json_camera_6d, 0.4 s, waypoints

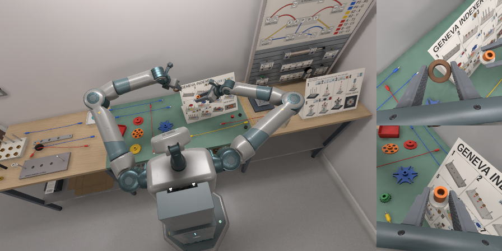R 70 -185 1291, -64 14 76, 42 -76 49, 39. L -79 -250 1246, 30 7 95, 90 31 -31, 48. Base. Camera 1192, -8 -57 -82
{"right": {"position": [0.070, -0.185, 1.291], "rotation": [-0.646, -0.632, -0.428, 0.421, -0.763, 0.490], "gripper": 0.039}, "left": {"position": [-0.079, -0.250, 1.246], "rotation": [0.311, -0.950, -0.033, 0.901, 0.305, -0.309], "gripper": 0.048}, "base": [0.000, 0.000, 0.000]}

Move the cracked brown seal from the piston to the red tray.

{"right": {"position": [0.072, -0.186, 1.291], "rotation": [-0.644, -0.633, -0.430, 0.421, -0.762, 0.492], "gripper": 0.029}, "left": {"position": [-0.077, -0.251, 1.246], "rotation": [0.313, -0.949, -0.031, 0.901, 0.307, -0.307], "gripper": 0.042}, "base": [-0.003, 0.021, 0.006]}
